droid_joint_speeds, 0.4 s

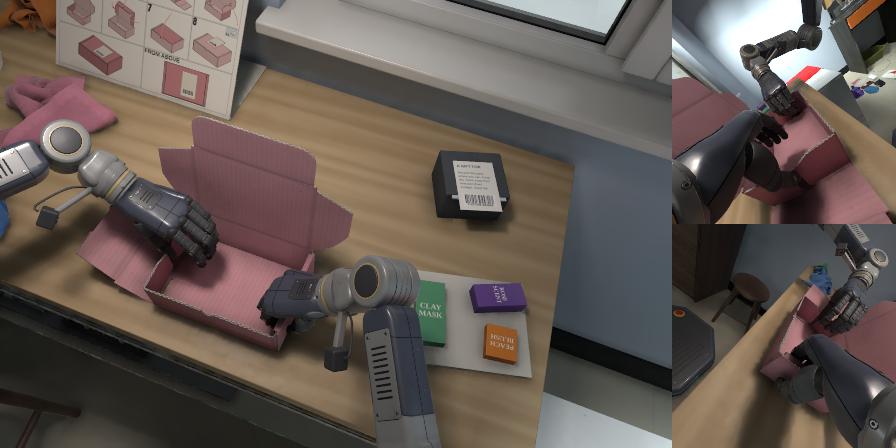R joints 43 42 -69 90 76 -85 -62, 426 -78 29, -1 6 -100, -9 99 6, 7, tips 14 40 123, 16 62 125, 4 62 124, -12 61 121, -27 61 109. L joints 57 61 -89 81 119 -67 -80, 458 116 63, 0 -38 -93, 0 93 -38, 52, tips 15 -13 125, 21 -80 126, 4 -81 125, -12 -81 122, -27 -83 109. Torso joints 529. Base. Camera 122 -223 807, 55 16 -82, 38 -92 8

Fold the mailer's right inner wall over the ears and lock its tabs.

[-0.04, 0.03, -0.03, 0.03, -0.08, 0.01, 0.08, 0.77, 0.003, -0.031, 0.003, 0.005, 0.006, 0.000, 0.000, 0.009, 0.003, -0.001, 0.014, 0.003, 0.000, 0.015, 0.000, 0.00, 0.00, 0.00, 0.00, 0.00, 0.00, 0.00, 0.46, 0.000, 0.000, 0.000, 0.000, 0.000, 0.000, 0.000, 0.000, 0.000, 0.000, 0.000, 0.000, 0.000, 0.000, 0.000, 0.000, 0.000, 0.000, 0.000]
